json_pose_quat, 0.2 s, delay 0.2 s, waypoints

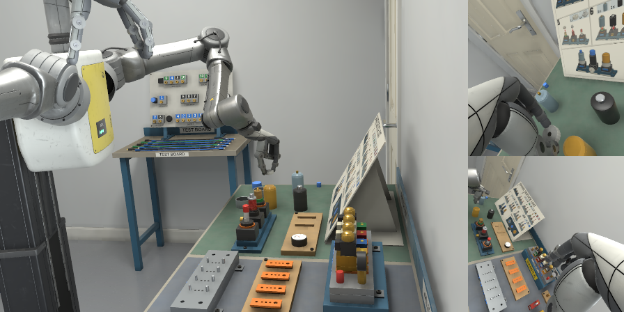R 265 -422 523, 0 0 -100, 94 34 0, 104, tips 9 -10 133, 25 112 135, 7 113 135, -11 113 131. L 569 202 122, 1 0 -100, -76 -65 -1, 11, tips 15 -31 134, 17 -69 135, 7 -48 68, -11 -47 60. Base. Camera 464 -1282 535, 0 97 -24, 100 -2 -8
{"right": {"position": [0.265, -0.422, 0.523], "rotation": [0.001, -0.573, -0.819, 0.001], "gripper": 0.104, "thumb": [0.009, -0.010, 0.133], "index": [0.025, 0.112, 0.135], "middle": [0.007, 0.113, 0.135], "ring": [-0.011, 0.113, 0.131]}, "left": {"position": [0.569, 0.202, 0.122], "rotation": [0.002, -0.907, 0.421, -0.002], "gripper": 0.011, "thumb": [0.015, -0.031, 0.134], "index": [0.017, -0.069, 0.135], "middle": [0.007, -0.048, 0.068], "ring": [-0.011, -0.047, 0.060]}, "base": [0.000, 0.000, 0.000]}

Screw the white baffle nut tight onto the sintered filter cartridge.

{"right": {"position": [0.264, -0.423, 0.522]}, "left": {"position": [0.537, 0.112, 0.142], "rotation": [0.002, -0.908, 0.420, 0.004], "gripper": 0.000, "thumb": [0.016, -0.042, 0.131], "index": [0.018, -0.058, 0.132], "ring": [-0.011, -0.046, 0.061]}, "base": [0.000, -0.001, -0.001]}
